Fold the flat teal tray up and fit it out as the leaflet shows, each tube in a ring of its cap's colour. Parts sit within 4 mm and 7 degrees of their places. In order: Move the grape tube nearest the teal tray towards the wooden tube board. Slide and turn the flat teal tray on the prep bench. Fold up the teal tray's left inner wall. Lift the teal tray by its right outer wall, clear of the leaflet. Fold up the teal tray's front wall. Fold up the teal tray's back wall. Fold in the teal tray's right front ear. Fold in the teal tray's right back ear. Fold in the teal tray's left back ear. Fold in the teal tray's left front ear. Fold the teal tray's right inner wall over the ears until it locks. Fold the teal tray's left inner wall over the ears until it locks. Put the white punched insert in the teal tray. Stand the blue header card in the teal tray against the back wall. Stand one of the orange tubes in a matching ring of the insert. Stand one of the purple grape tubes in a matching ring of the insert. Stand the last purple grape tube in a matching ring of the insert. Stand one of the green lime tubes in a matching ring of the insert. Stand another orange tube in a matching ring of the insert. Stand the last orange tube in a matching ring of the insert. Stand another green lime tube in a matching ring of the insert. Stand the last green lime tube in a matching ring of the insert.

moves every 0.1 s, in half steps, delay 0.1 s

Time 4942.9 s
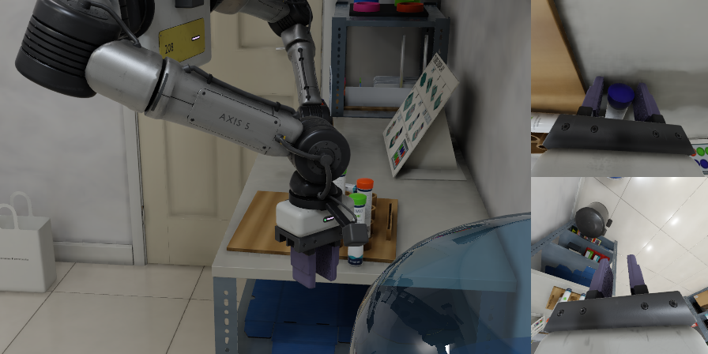C520 R516619472500600500419500441025e442538465 L529669689500600500539500592047e515565745

hold
L500500500500500500497
hold
L500500500500500500497
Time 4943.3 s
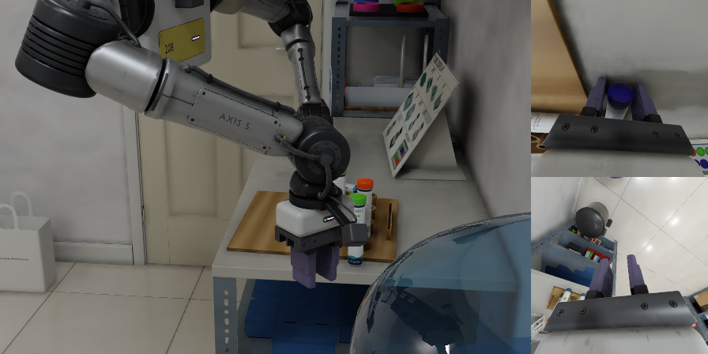C520 R516619472500600500419500441025e442538465 L529669689500600500539500592041e515565745

hold
L500500500500500500497
hold
L500500500500500500497
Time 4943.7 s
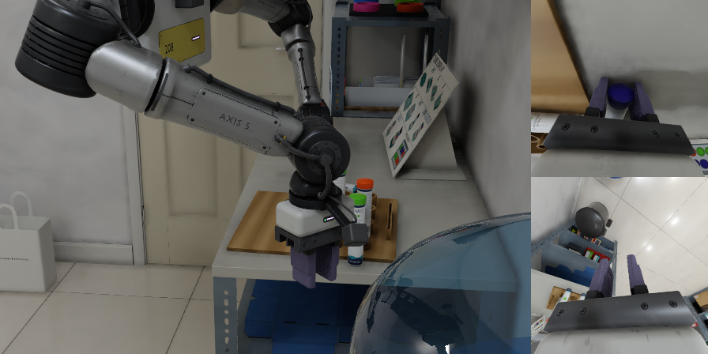C520 R516619472500600500419500441025e442538465 L529669689500600500539500592035e515565745

hold
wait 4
L504480498
L509462496
L515448495
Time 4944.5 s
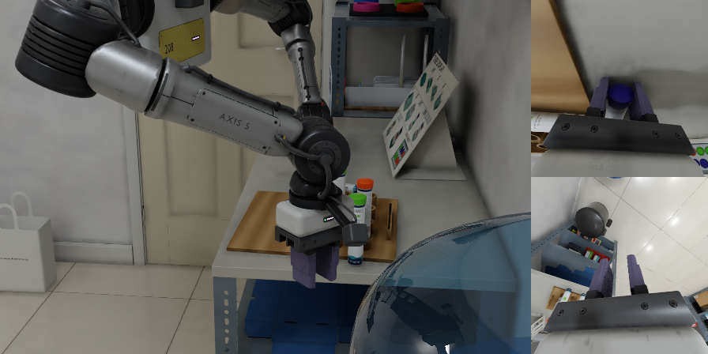C520 R516619472500600500419500441025e442538465 L529666688500600500539500592034e514563746

L518442494
L521440489
L526442488
L533446485
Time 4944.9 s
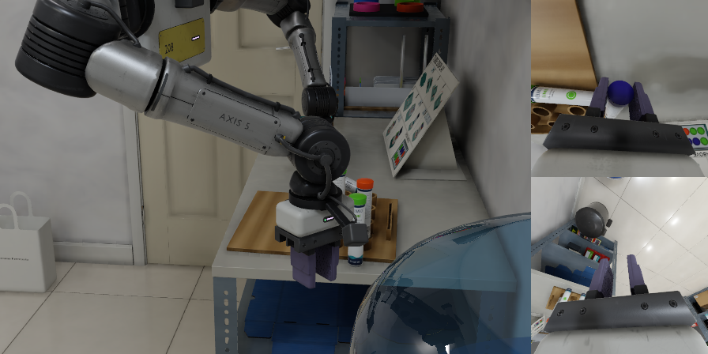C520 R516619472500600500419500441025e442538465 L533653687500600500539500592034e513557749

L538450484
L542456481
L547462482
L550466479
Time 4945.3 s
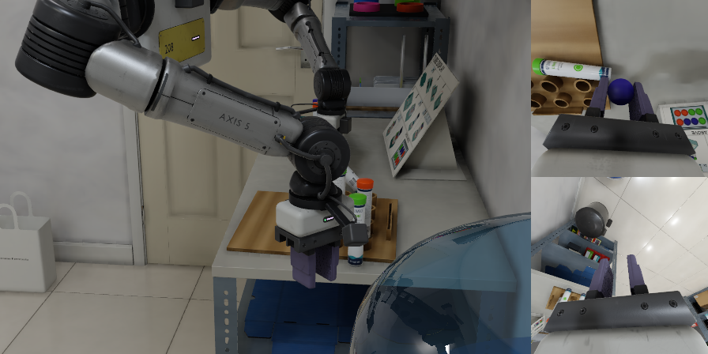C520 R516619472500600500419500441025e442538465 L542643683500600500539500592034e515555748

L553470479
L554472477
L549472478
L532468487
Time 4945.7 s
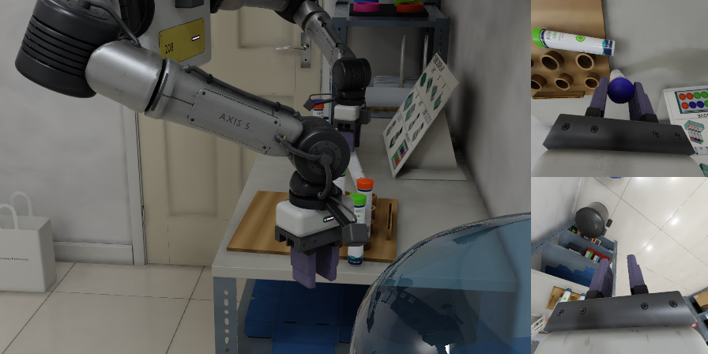C520 R516619472500600500419500441025e442538465 L553636678500600500539500592034e520556744

L513468494
L503480499
hold
hold
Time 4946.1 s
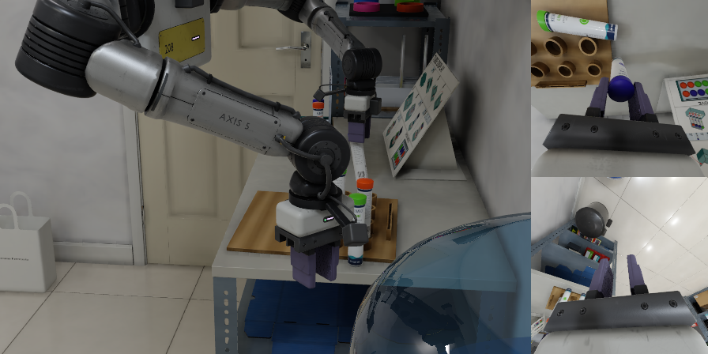C520 R516619472500600500419500441025e442538465 L556631677500600500539500592034e521555744

hold
hold
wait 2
L486492510498486499494
L472484523498472499500
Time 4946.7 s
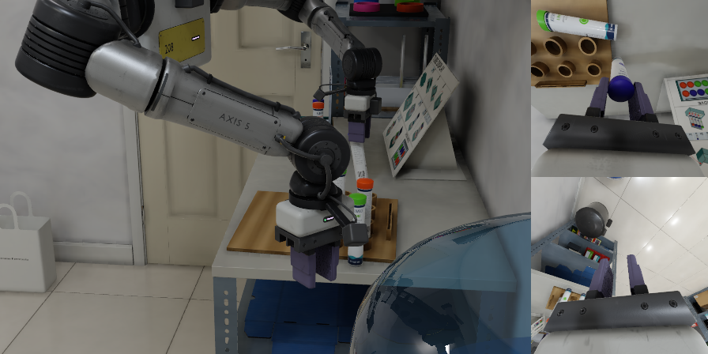C520 R516619472500600500419500441025e442538465 L555631678501600499535501593034e519554745

L462482531497466498500
L462482531497464498500
L460480530497462498500
L460480530497462498500
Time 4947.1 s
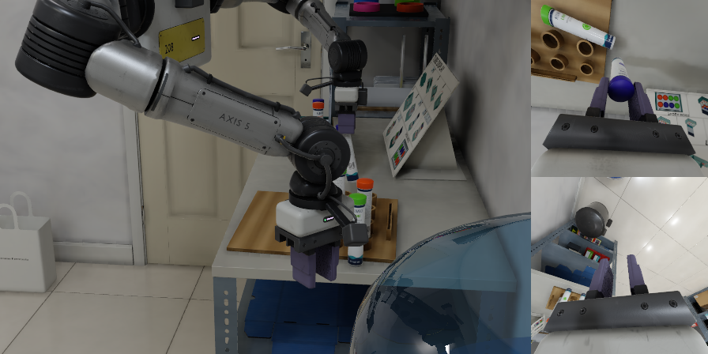C520 R516619472500600500419500441025e442538465 L547627684503600497509502600033e510548752

L462480531497464498500
L462480531497464498500
L462480531497462498500
L462482531497462498500
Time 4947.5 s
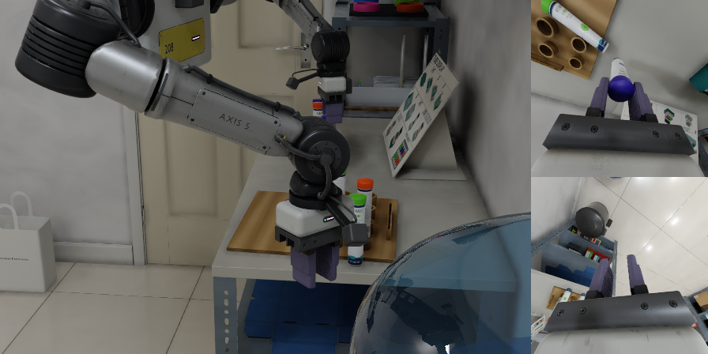C520 R516619472500600500419500441025e442538465 L538622691506600496481505598033e500541757

L464482532497462498500
L463484533497464498500e443468516
L463486536497464498500e439468514
L468488537497462498500e440468513
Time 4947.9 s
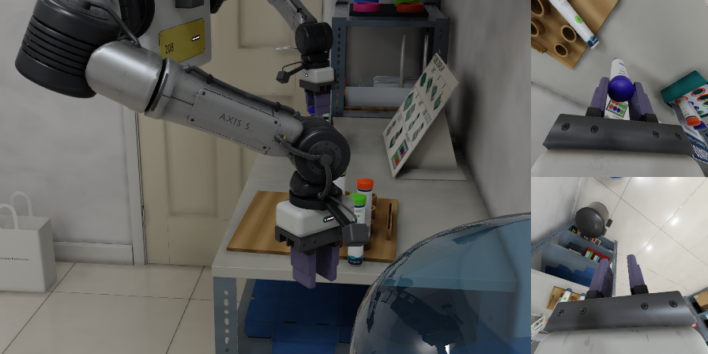C520 R516619472500600500419500441025e442538465 L531619698509599495455508589033e487533760

L469490539496462500500
L469490539494464499500
L469492542494464499500
L471496543494462499500
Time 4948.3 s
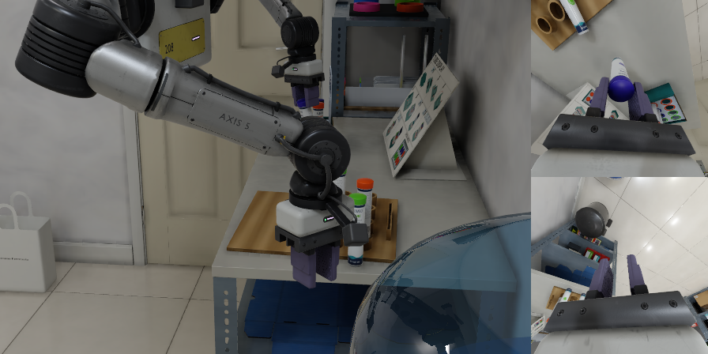C520 R516619472500600500419500441025e442538465 L524617707511599494432512572033e474526762

L475498544493462500500
L474498545493464500500e441478496
L476498546494464499500
L478500547494462499500
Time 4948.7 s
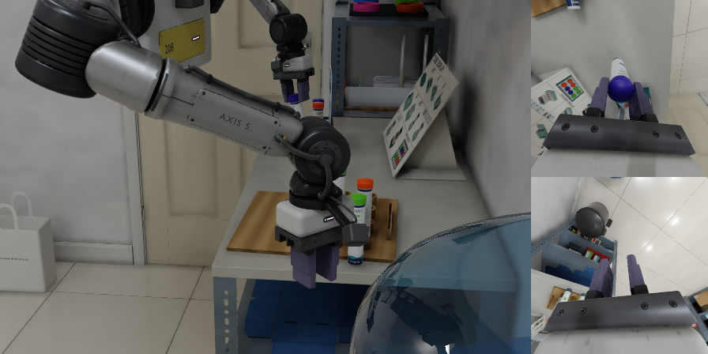C520 R516619472500600500419500441025e442538465 L518617717514599492415516550033e462520761

L479500548494462499500
L481498549494464499500
L483498551493464500500e456488491
L486500550492464502500
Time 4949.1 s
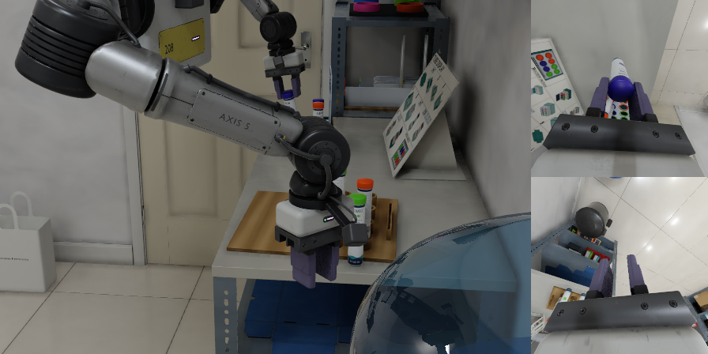C520 R516619472500600500419500441025e442538465 L514616727517598491404518523033e452516759

L488500549490464501500
L489500552491464499500
L491498553491462499500e470494491
L493498552490464501500e474500493
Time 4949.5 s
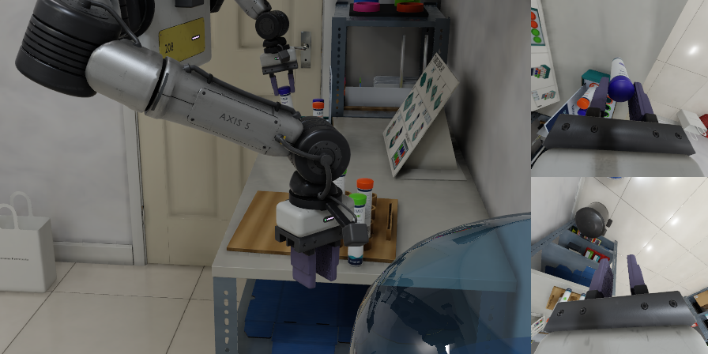C520 R516619472500600500419500441025e442538465 L512617739519597489402519494033e446514757

L496500552490464501500
L496500552492464502500
L495500553492464502500
L495498553490464501500
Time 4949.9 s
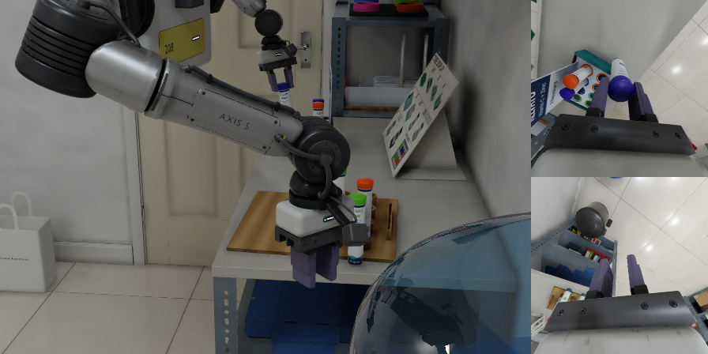C520 R516619472500600500419500441025e442538465 L511617750521597487407516467033e443515757

L495498553490464501500
L496500552490464501500
L499500551490464501500
L502498550490464501500
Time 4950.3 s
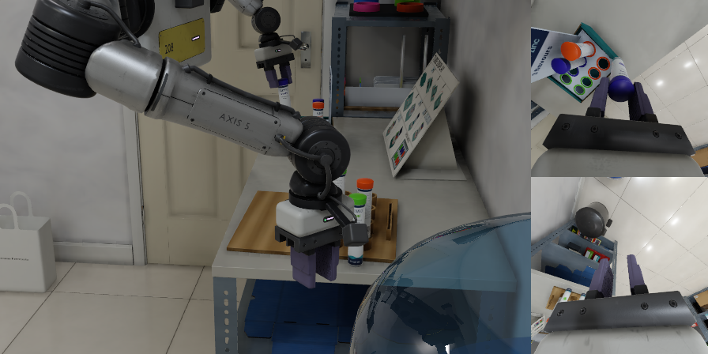C520 R516619472500600500419500441025e442538465 L510617761524596486420512442033e439518756

L504498550492464502500
L510500549492464502500
L515500547490464501500
L518500547487464502500
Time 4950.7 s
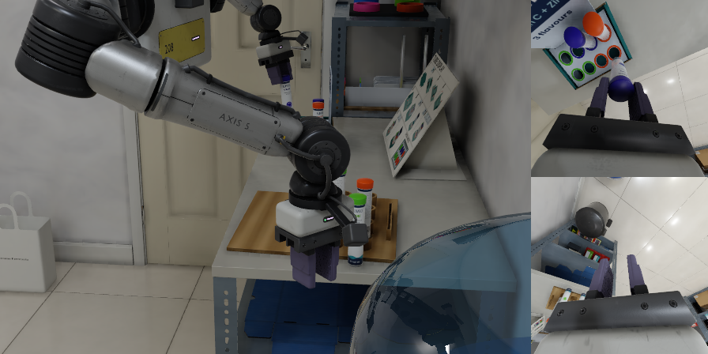C520 R516619472500600500419500441025e442538465 L512616772527595486438506421033e440521757

L521500546487464502500
L525498544487464502500
L530498542487466502500
L533500542489466503500
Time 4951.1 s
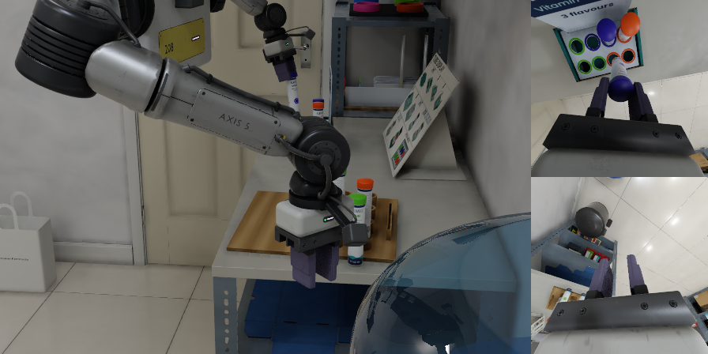C520 R516619472500600500419500441025e442538465 L518616782530594484461496408033e445525759

L536500541489464503500
L535500538487464502500
L536504534487468502500
L538510526490472501500
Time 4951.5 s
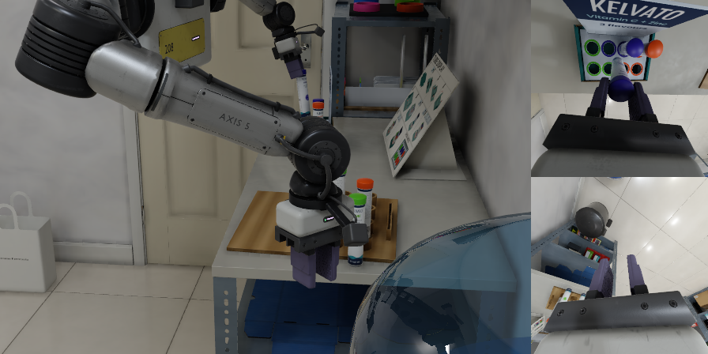C520 R516619472500600500419500441025e442538465 L525617790532593483486486402033e453529761

L539516517494482501500
L534518509
L521512504
hold
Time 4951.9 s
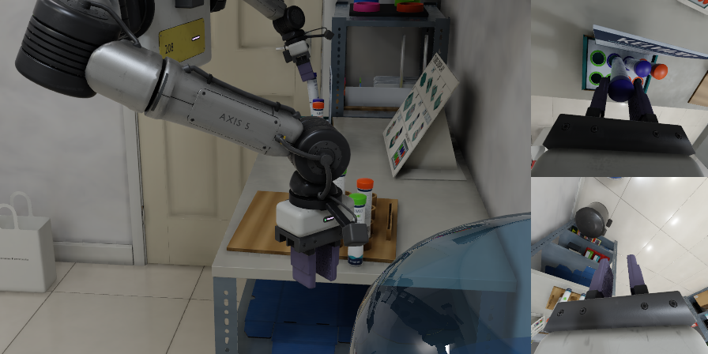C520 R516619472500600500419500441025e442538465 L533620792533593483494484401033e460532762

hold
hold
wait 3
L502508504500502500500
L505516508500504500500
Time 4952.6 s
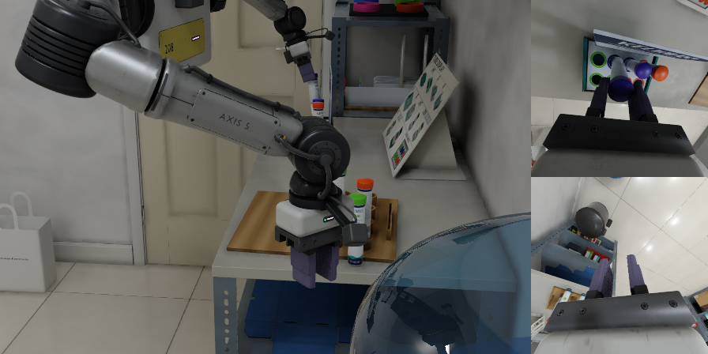C520 R516619472500600500419500441025e442538465 L532620792533593483494484401033e461533763

L503516507
L496512507
L495510504502500501500
L499510502502500504500
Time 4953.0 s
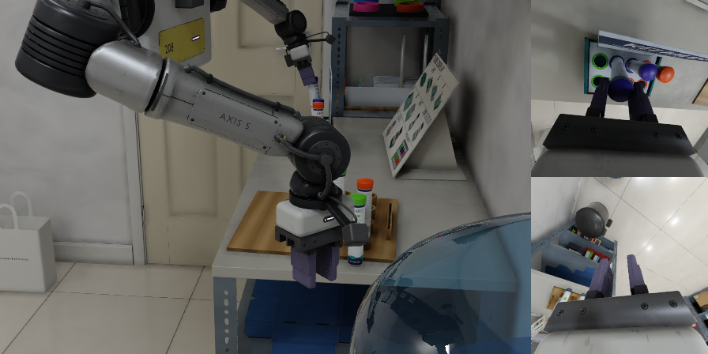C520 R516619472500600500419500441025e442538465 L532624794532593483493484402033e462535763

L507510493507500507500
L513512487513500510500
L518518483514500516500
L519528484513500517500
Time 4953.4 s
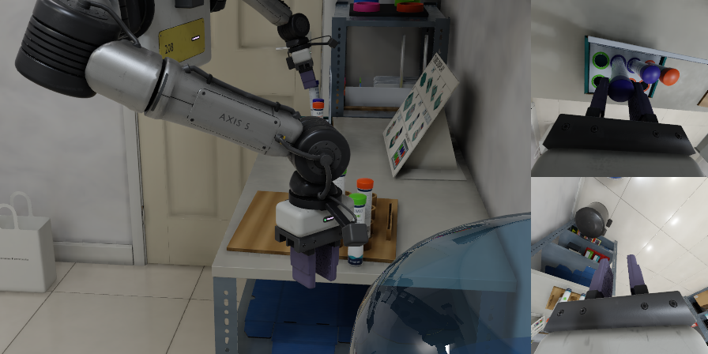C520 R516619472500600500419500441025e442538465 L534626792527596489493490401033e468532763

L515538488510500511500
L506540494506500506500
L499532497
L501522498
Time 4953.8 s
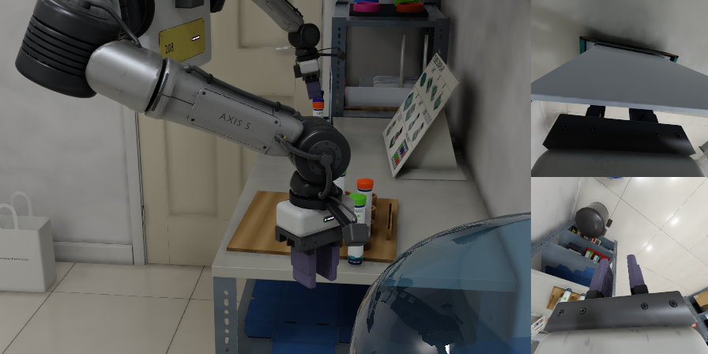C520 R516619472500600500419500441025e442538465 L536634790519598495494496400033e476534762

L500510500
hold
hold
hold
